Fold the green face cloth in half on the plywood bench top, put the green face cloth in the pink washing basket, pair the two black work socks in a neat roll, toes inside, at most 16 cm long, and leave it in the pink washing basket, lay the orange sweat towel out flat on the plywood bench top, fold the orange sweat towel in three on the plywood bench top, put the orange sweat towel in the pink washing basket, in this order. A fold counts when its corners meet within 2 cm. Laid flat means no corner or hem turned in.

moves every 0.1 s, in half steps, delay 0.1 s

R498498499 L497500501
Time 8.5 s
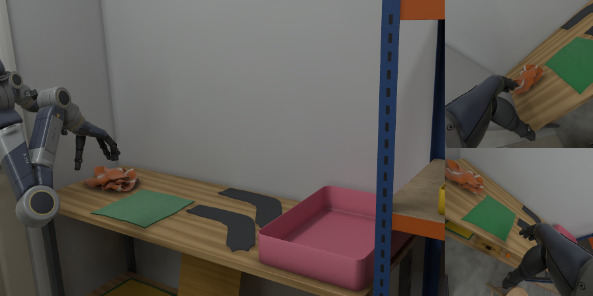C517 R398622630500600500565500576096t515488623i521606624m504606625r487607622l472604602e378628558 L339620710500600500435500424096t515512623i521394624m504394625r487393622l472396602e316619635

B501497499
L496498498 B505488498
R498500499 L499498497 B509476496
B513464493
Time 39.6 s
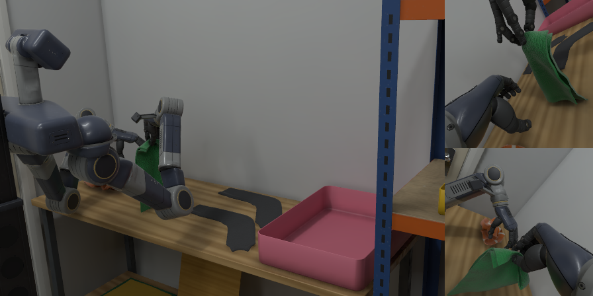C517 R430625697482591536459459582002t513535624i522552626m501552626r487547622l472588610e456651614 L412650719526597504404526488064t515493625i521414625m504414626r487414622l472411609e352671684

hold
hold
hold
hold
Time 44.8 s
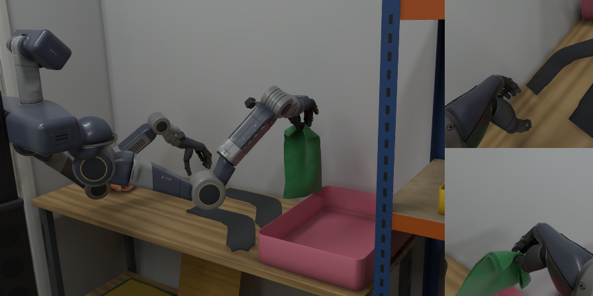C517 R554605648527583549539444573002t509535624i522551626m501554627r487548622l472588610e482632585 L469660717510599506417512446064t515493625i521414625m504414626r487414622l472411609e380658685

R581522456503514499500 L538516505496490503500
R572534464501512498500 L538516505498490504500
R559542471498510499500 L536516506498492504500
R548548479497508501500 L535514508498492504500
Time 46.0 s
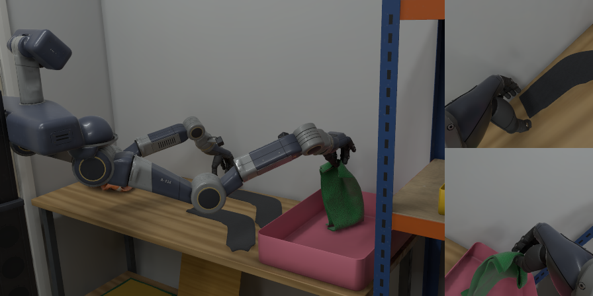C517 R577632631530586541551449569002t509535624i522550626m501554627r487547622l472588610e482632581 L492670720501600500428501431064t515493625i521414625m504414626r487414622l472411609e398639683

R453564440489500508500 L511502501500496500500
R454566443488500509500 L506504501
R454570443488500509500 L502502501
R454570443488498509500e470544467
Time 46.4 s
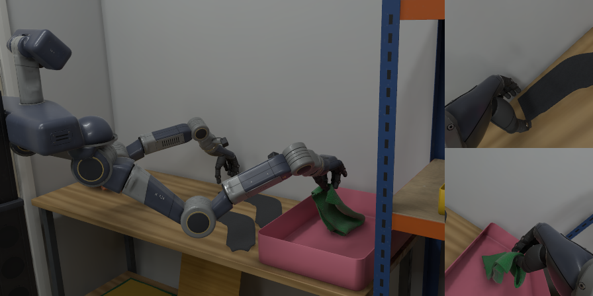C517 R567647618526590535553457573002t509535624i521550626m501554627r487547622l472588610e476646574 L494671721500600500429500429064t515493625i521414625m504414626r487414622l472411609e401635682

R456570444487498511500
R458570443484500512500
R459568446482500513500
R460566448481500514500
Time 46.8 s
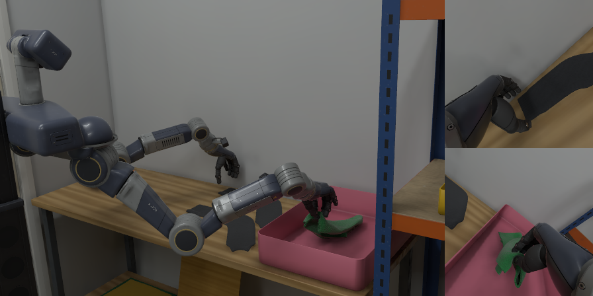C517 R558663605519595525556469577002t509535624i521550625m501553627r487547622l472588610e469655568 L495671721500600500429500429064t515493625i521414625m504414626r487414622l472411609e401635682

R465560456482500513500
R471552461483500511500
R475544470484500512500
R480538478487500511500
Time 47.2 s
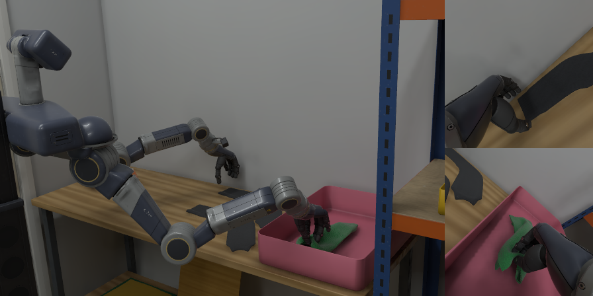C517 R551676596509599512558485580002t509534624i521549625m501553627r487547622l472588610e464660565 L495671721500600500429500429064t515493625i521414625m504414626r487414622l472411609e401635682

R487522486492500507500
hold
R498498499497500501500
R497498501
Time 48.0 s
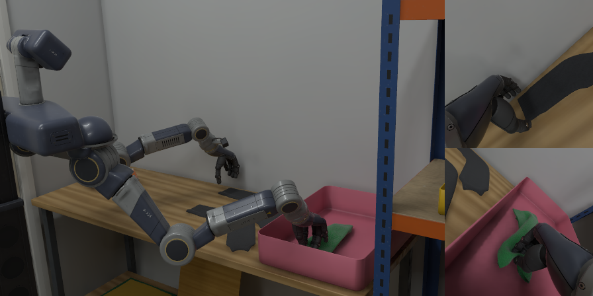C517 R549680593505600507557492581002t509534624i521549625m501553627r487547622l472588610e463660564 L494671721500600500429500429064t515493625i521414625m504414626r487414622l472411609e401635682

R528496465500478500500
R530496466501478498500
R527494467501480498500
R524494470500482500500
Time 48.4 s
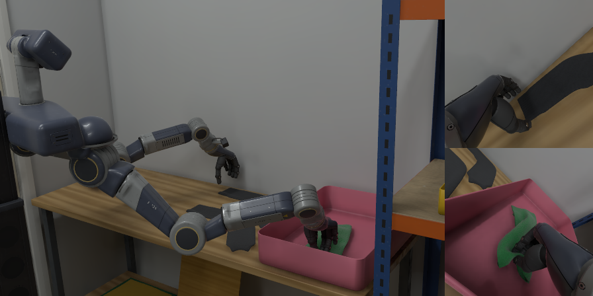C517 R556680585504600508544491590002t510534624i521549625m501553627r487547622l472588610e471651561 L495671721500600500429500429064t515493625i521414625m504414626r487414622l472411609e401635682

R512496482498488499500
hold
hold
R497496501
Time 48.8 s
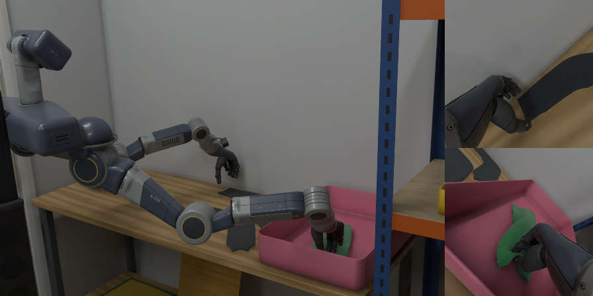C517 R559680582503600508537492593002t510534624i521549625m501553627r487547622l472588610e476644559 L495671721500600500429500429064t515493625i521414625m504414626r487414622l472411609e401635682

R498496499500502500500
R509496489500508500500
R521496479497516501500
R525494475497518501500
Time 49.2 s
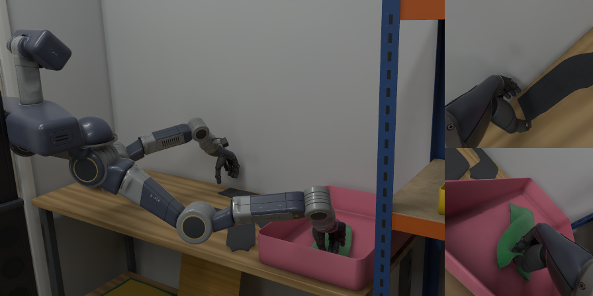C517 R560680580503600507541492591002t510534624i521549625m501553627r487547622l472588610e476643559 L494671721500600500429500429064t515493625i521414625m504414626r487414622l472411609e401635682

R523496474497518501500
R523494474497520501500
R521496478497518501500
R512496486
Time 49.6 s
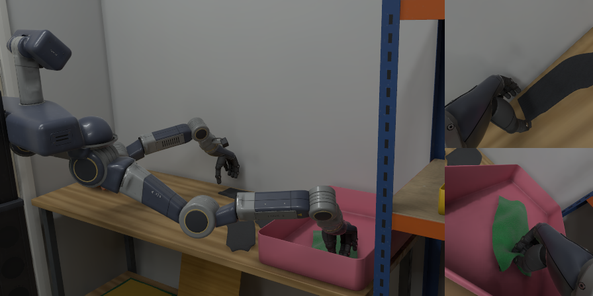C517 R566679575503600505554494584002t509534624i521549625m501553627r487547622l472588610e478639558 L495671721500600500429500429064t515493625i521414625m504414626r487414622l472411609e401635682

hold
hold
hold
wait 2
R495496502
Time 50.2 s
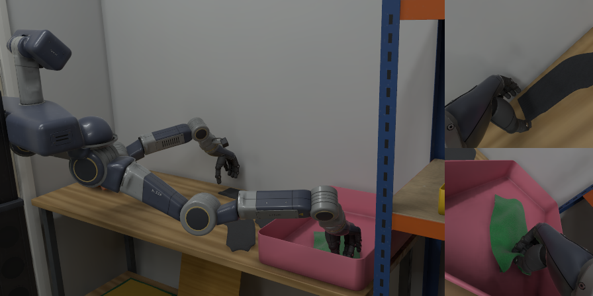C517 R568679574503600505555494583002t509534624i521549625m501553627r487547622l472588610e479637557 L495671721500600500429500429064t515493625i521414625m504414626r487414622l472411609e401635682

hold
R495496502
hold
hold
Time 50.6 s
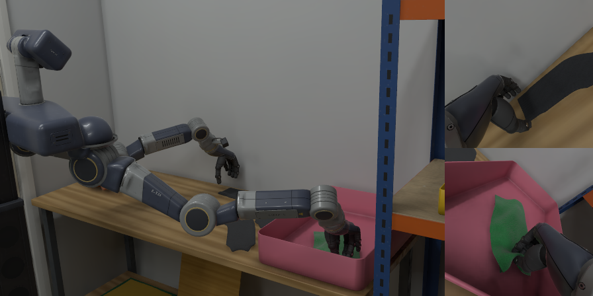C517 R567679574503600505555494583002t509534624i521549625m501553627r487547622l472588610e479637557 L495671721500600500429500429064t515493625i521414625m504414626r487414622l472411609e401635682

hold
R496498498t510535484i498484492m504489494r500504501
Rt507512496i500505501m502505499r497519503l500502499
R495496497t506483501i500530503m502527501r499534502
R491494495t505472500i500533501m501530500r499532500
R490494492t504466500i499528498m502524498
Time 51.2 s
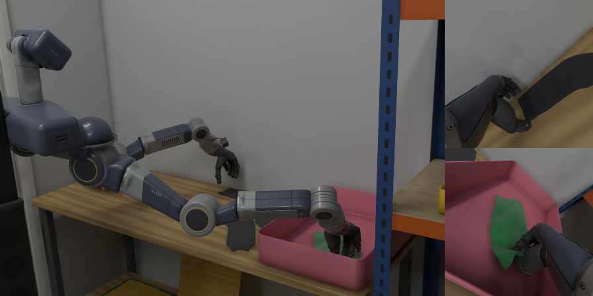C517 R567679573503600505555494583008t512536623i521558627m503561627r486563624l472587610e479638557 L495671721500600500429500429064t515493625i521414625m504414626r487414622l472411609e401635682

R490492492t501482499i500515497m501513498r501507498l500502499
R492490493t500495500m500505499r501506498l500504499
R493486496i500502500
R495478497
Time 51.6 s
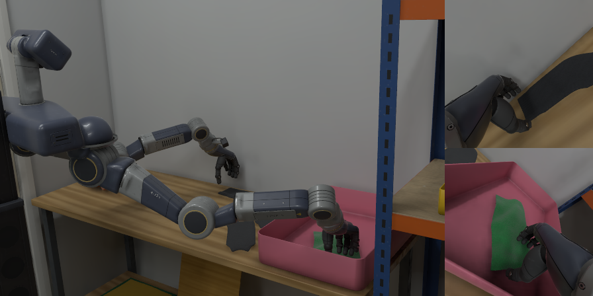C517 R566678572503600505555495583065t515506624i521586625m504586625r487583622l473586610e478639556 L495671721500600500429500429064t515493625i521414625m504414626r487414622l472411609e401635682

R494472499t500501500l500501500
R495458502
R496442507l500499500
R496422511
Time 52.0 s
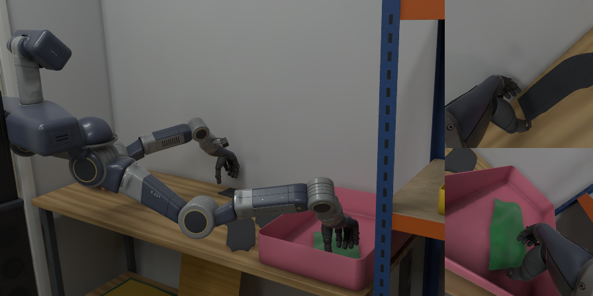C517 R565672571503600505556495583064t515507625i521586626m504586625r487587621l473589609e478638556 L495671721500600500429500429064t515493625i521414625m504414626r487414622l472411609e401635682

R493406517
R482404529
R471412544500498500500e507486508
R457440561500494500500e499508513
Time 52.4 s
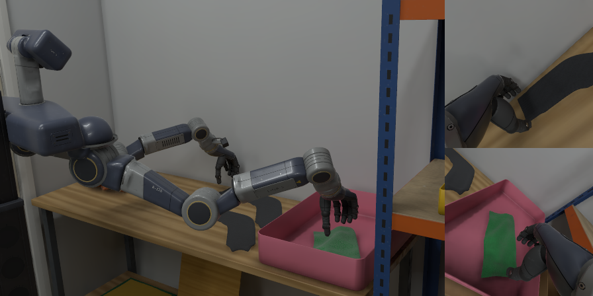C517 R564654575503600504555494583064t515507625i521586626m504586626r487587621l472589609e480633557 L495671721500600500429500429064t515493625i521414625m504414626r487414622l472411609e401635682

R442470576500492500500
R436492583499490502500
R436498583501490503500
R434500582502492501500
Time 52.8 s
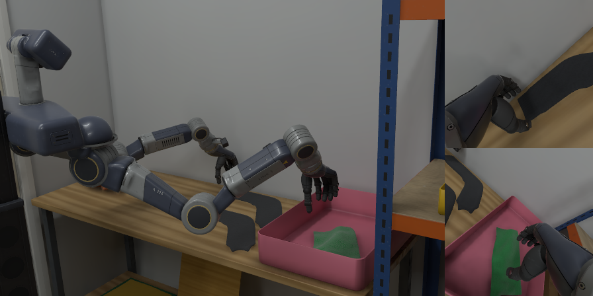C517 R553645591503600504551495586064t515507625i521586626m504586626r487587621l472589609e479639561 L494671721500600500429500429064t515493625i521414625m504414626r487414622l472411609e401635682

R434500582502492501500
R436502583500490500500
R439508585500490500500
R446518586499488502500
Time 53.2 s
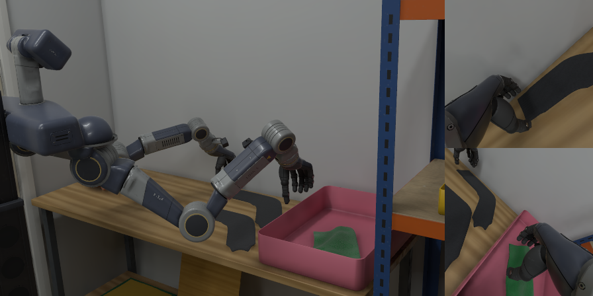C517 R540646609503600505545495589064t515507625i521586626m504586626r487587621l472589609e475647568 L494671721500600500429500429064t515493625i521414625m504414626r487414622l472411609e401635682

R454528587499484502500
R465540588499480502500
R475552587497476501500
R484560583497474501500
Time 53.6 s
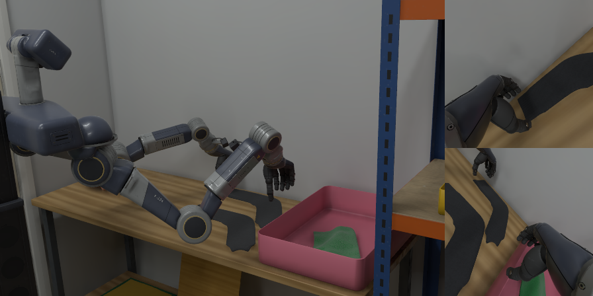C517 R530652628502600504535496594064t515507625i521586626m504586626r487587621l472589609e471652576 L494671721500600500429500429064t515493625i521414625m504414626r487414622l472411609e401635682

R491564579497474501500
R493562574497476501500
R492556569498478499500
R493542553498484499500
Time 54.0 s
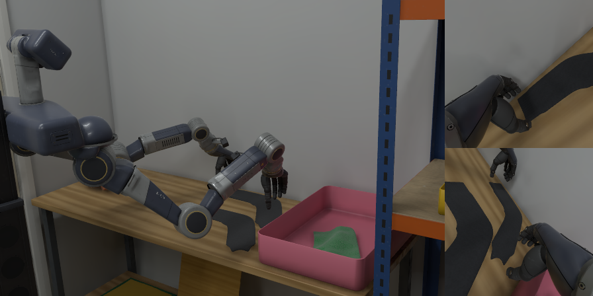C517 R528666646500600501516499599064t515507625i521586626m504586626r487587621l472589609e471652584 L495671721500600500429500429064t515493625i521414625m504414626r487414622l472411609e401635682

R494528536498490499500
R496512516
R497502505501498498500
R498498499
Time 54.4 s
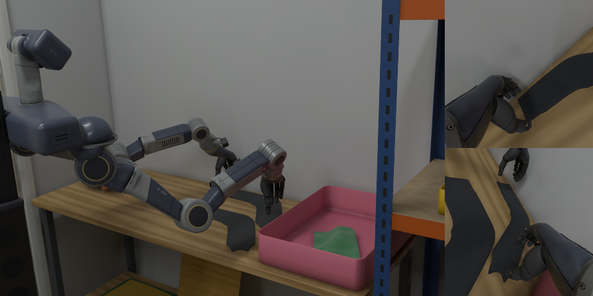C517 R528673654500600499507501600064t515507625i521586626m504586626r487587621l472589609e471651588 L495671721500600500429500429064t515493625i521414625m504414626r487414622l472411609e401635682

hold
hold
hold
R498510499t500504500i500496500m500495500r500495500l500494500 L497514501t500495500i500506500m500505500r500505500l500506500
R498524499 L498530499
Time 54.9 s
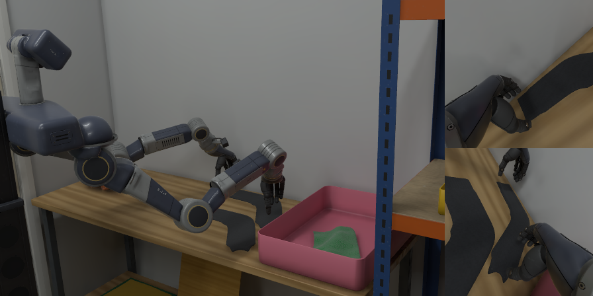C517 R528673654500600500507500600064t515507625i521586626m504586626r487587621l472589609e471651588 L495671721500600500429500429064t515493625i521414625m504414626r487414622l472411609e401635682

R496532498t500504500i500496500m500495500r500495500l500495500 L496540498t500495500i500506500m500505500l500505500
R496534498502500501500t500504500i500495500m500495500r500495500l500495500 L496540498t500496500i500505500m500505500r500505500l500505500
R496530498t500504500m500495500r500495500l500495500e497506494 L496536498t500496500i500505501m500505500r500505500l500505500
R498522499t500504500i500495500m500495500r500495500l500495500 L496530498500498500500t500496500i500505500m500506500r500505500l500505500
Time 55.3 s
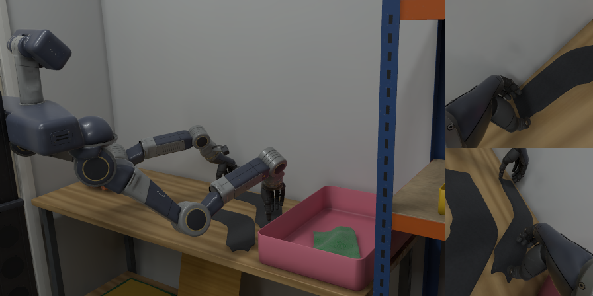C517 R528680654500600500507500600054t515512625i521582626m504581626r487581621l472582609e469653587 L495679721500600500429500429053t515488625i521421625m504419626r487419622l472418609e400637681

R498516499t500504500i500495500m500494500r500495500l500495500 L496520500t500496500i500505500m500506500r500505500l500505500
R496512500t500504500i500494500m500495500r500495500l500495500 L496512500t500496500i500506500m500506500r500506500l500505500
Rt500504500i500494500m500494500r500495500l500495500 Lt500496500i500505500m500506500r500506500l500505500
Rt500505500i500494500m500495500r500495500l500495500 L496504500t500495500i500505500m500506500r500506500l500505500
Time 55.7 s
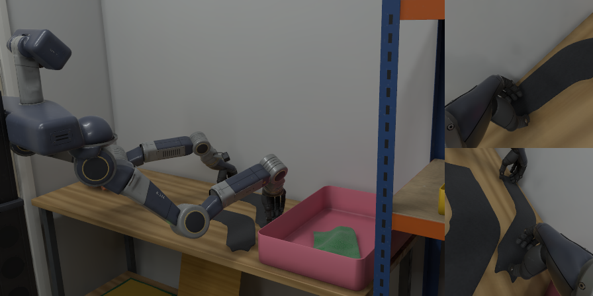C517 R528684654500600501507499600044t515516625i521575626m504574625r487575621l472575609e468654586 L495684721500600500430500429041t515483625i521427625m504427626r487426622l472425609e400638681

Rt500505500i500494500m500495500r500496500l500495500 Lt500495500i500506500m500506500r500506500l500505500
Rt500505500i500494500m500495500r500496500l500495500 Lt500495500m500505500r500506500l500505500
Rt500505500i500493500m500495500r500496500l500495500 Lt500495500i500505500m500505500r500506500l500505500
Rt500506500i500493500m500495500r500496500l500495500 Lt500495500i500506500m500505500r500506500l500505500
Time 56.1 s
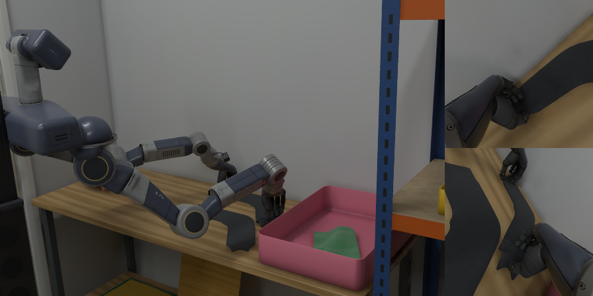C517 R528684654500600501507499600033t515521625i521569626m504568625r487570621l472569609e468654586 L495684721500600500430501429029t515478625i521433626m504434625r487433622l472431609e400638681

Rt500506500i500493500m500495500r500496500l500495500 Lt500494500i500506500m500505500r500506500l500505500
Rt500506500i500493500m500495500r500496500l500495500 Lt500494500i500506500m500505500r500506500l500505500
Rt500506500i500492500m500495500r500496500l500495500 Lt500494500i500506500m500505500r500506500l500505500
Rt500506500i500492499m500495500r500496500l500495500 Lt499494500i500506500m500505500r500506500l500505500
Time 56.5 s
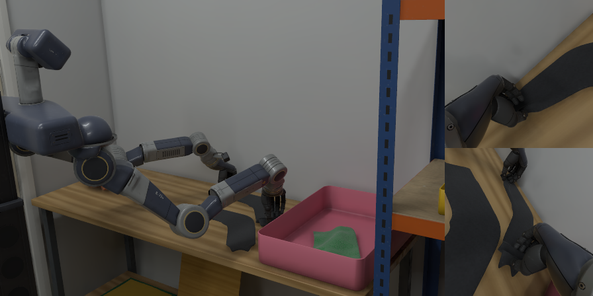C517 R528684654500600501507499600020t515527625i521562626m504562625r487565621l472563609e468654586 L495684721500600500430501429017t516471625i521440626m504440625r487441622l472437609e400638681

Rt500506500i500491499m500495500r500496500l501495500 Lt499494500i500506500m500505500r500506499l501505500
Rt500506500i500492499m500495500r500496500l501495500 Lt500494500i500506500m500505500r500506499l501505500
Rt500506500i500493499m500495500r500496500l500495500 Lt500494499i500507499m500506499r500506500l500505500
Rt500507500i500493499m500495500r500496500l500495500 Lt500493499i500507498m500506499r500505500l500505500
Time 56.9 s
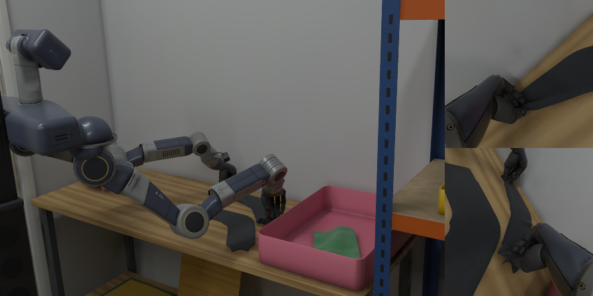C517 R528684654500600501507499600006t515533625i521553626m504556625r487560621l473557609e468654586 L495684721500600500430501429004t515465625i521446626m504445626r487448621l473443609e400638681

Rt500507499m500494499r500495500l500495500 Lt500493499m500506499l500505500
Rt500508499m500494500r500495500l500495500 Lt500498499i500502499m500505500l500505500
Rt500504499i500498500m500494500r500495500 Lt500490497i499506498m500502499
R498500499t501519494i499491497m500497498r500493500 L495500497t502475490i498514494m501505497
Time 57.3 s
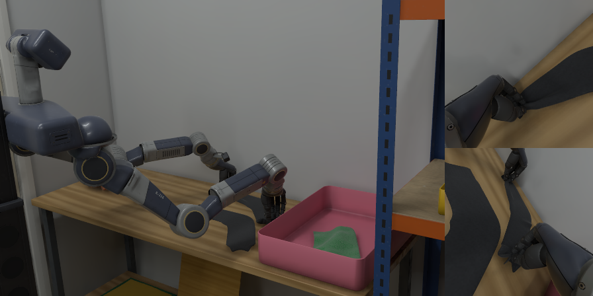C517 R528684654500600501507499600000t515536626i521550626m504551626r487554621l472551609e468654586 L495684721500600500430500429000t515464625i521449626m504450626r487453621l472449609e400638681

R494484494t503533486i498483492m501493495 L493484487500500500500t504463482i497521491m501508495
R491462488502498496500t505543477i497477488m501490493 L492460477502498496500t505460479i498523489m501510494
R489434483503496495500m501490494 L490434465504496493500
R487418477504496493500 L488418455504496493500
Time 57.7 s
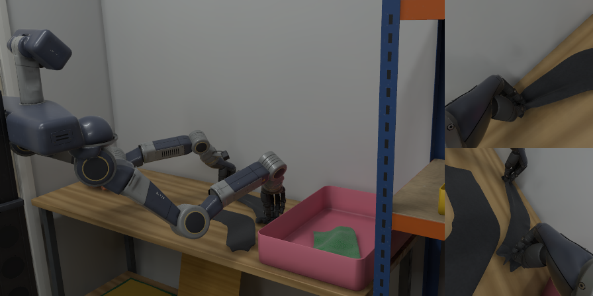C517 R527680653501600501506499600000t514540625i521551626m503550625r487548622l472549609e468654586 L494680718501600501430501428000t515460624i522449626m503451625r487453621l472451609e399641680

R486412476504496493500t507537479i497478489 L488414452503496495500i497524488
R487420479503496495500t507536480 L490418456503496495500m503508496
R490436485502498496500 L492436466502496496500
R492456489502498496500 L494454478502498496500
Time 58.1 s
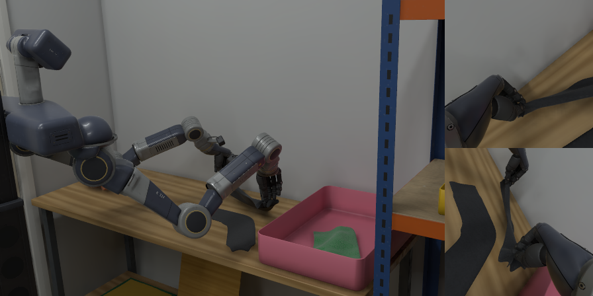C517 R525663648506600504503496600000t513543624i522548625m502550625r487547621l472549609e470652584 L492663709506600504433507426000t515459624i521448626m503452624r487453621l472451609e398643678

R494478494m503489495 L495476488
hold
hold
Ri496479489
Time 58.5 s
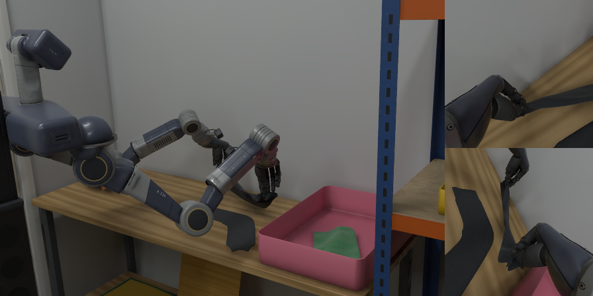C517 R524657647507600505502495600000t513544624i522548625m505551626r487547621l472549609e472651583 L492657706508600505434509426000t516459624i522447626m506451625r487453621l472451609e399642678

hold
hold
hold
hold
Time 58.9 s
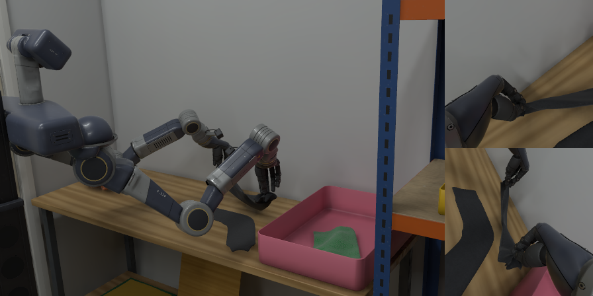C517 R524657647507600505502495600000t514544624i522548625m505551626r487547621l472549609e472651583 L492657706507600505434508426000t516459624i522447626m507451625r487453621l472451609e399642678

hold
hold
hold
hold
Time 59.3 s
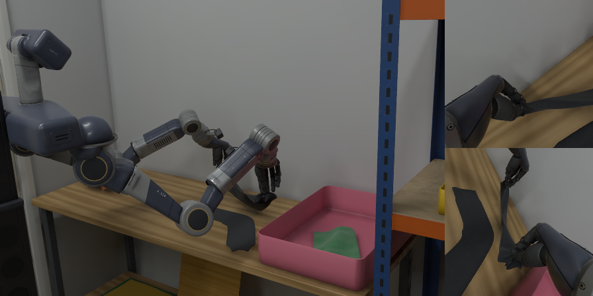C517 R524657647507600505502495600000t514544624i522548625m505551626r487547621l472549609e472651583 L492657706507600505433508426000t516459624i522447626m507451625r487453621l472451609e399642678

hold
hold
hold
hold
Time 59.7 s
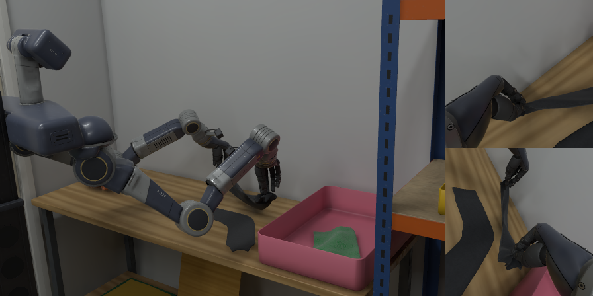C517 R524657647507600505502495600000t514544624i522548625m505551626r487547621l472549609e472651583 L492657706507600505434508426000t516459624i522447626m507451625r487453621l472451609e399642678

hold
hold
hold
hold
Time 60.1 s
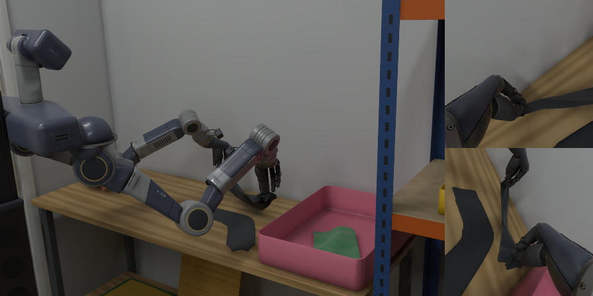C517 R524657647507600505502495600000t514544624i522548625m505551626r487547621l472549609e472651583 L492657706507600505433508426000t516459624i522447626m507451625r487453621l472451609e399642678

R496496495 L496496495
R493492476501500498500 L486494476501500498500
R489492450503500495500 L474494452503500495500e485528494
R480504429505498491500 L462504433505500491500
R470524422507498488500 L451522427506500489500
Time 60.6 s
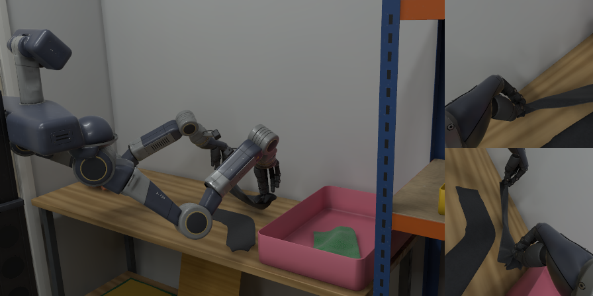C517 R524656642509599506502494600000t514544624i522548625m505551626r487547621l472549609e470653580 L490656700509599506434510426000t516459624i522447626m507451625r487453621l472451609e397645677

R460552439507500488500 L447552439507500488500
R451574460505500491500 L445576458506500489500
R444580469 L444584469
R444574469 L444576469
